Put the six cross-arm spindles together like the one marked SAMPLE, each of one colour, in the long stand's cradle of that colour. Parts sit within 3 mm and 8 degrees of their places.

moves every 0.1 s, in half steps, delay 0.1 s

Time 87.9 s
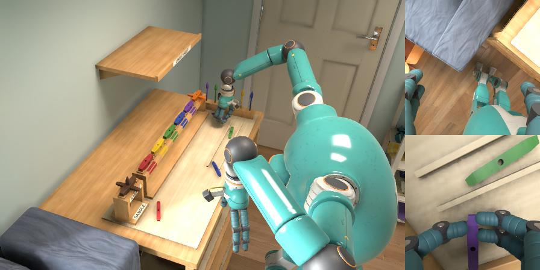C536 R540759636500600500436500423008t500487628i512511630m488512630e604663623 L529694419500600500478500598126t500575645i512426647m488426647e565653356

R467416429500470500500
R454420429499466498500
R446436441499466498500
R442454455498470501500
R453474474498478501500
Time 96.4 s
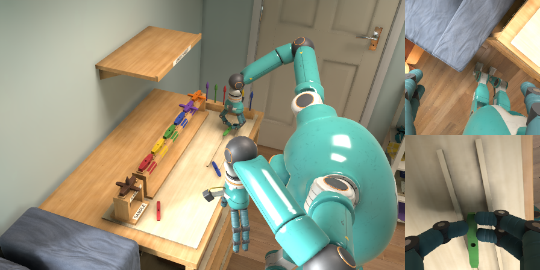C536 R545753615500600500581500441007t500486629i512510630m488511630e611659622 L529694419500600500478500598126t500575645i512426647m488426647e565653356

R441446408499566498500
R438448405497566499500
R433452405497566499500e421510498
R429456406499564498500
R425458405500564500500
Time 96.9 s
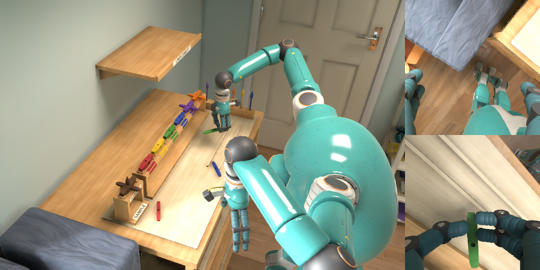C536 R528739590500600500533500405007t500486629i512510630m488511630e592662622 L529694419500600500478500598126t500575645i512426647m488426647e565653356

R423468406499564498500
R421470413499564498500
R428478426500558500500
R437486439500552500500e423498461
R455492461498540501500
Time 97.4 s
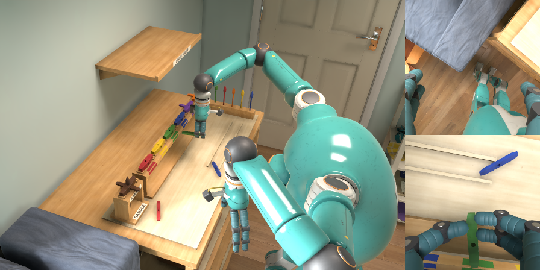C536 R509733569500600501482501402007t500486629i512510630m488511630e570664616 L528694419500600500478500598126t500575645i512426647m488426647e565653356

R473496482499528503500
R488500496501516502500
hold
hold
hold
R493510505504498501500
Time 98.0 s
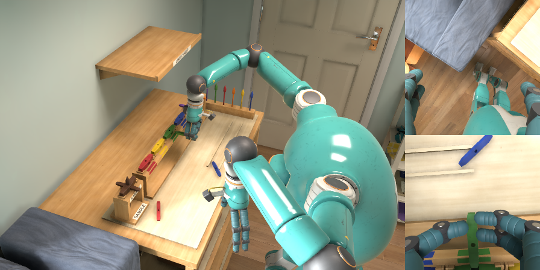C536 R504732565500600500464500407007t500486629i512510630m488511630e562664611 L529694419500600500478500598126t500575645i512426647m488426647e565653356

R486520507510498499500
R480516509508498499500
R475506509
R472500512
R466500512
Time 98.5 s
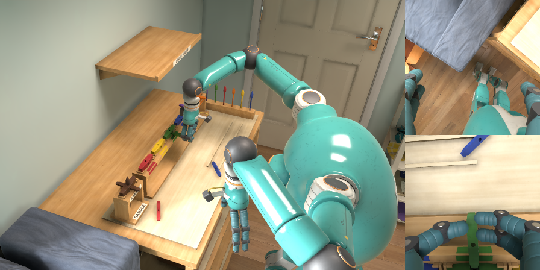C536 R500735567500600505466505406007t500486629i512510630m488511630e559665609 L528694419500600500478500598126t500575645i512426647m488426647e565653356

R457500515
R451500517
R457500517
R469500513
R481500507
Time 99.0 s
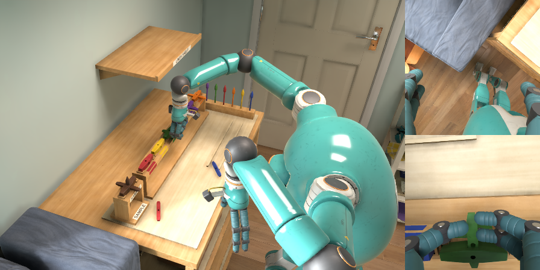C536 R489735571500600505466505406007t500486629i512510630m488511630e553667605 L528694419500600500478500598126t500575645i512426647m488426647e565653356

hold
hold
hold
Rt500507496i500495497m500495497
Rt500499500i500499500m500499500
Rt500498500i500502500m500502500
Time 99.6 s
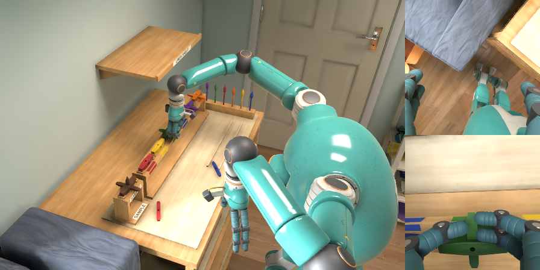C536 R486735572500600505466505406007t500486630i512510630m488511630e552668604 L529694419500600500478500598126t500575645i512426647m488426647e565653356

Rt500497500i500503500m500503500
Rt500495500i500506500m500506500
Rt500495500i500507500m500506500
Ri500506500m500505500
hold
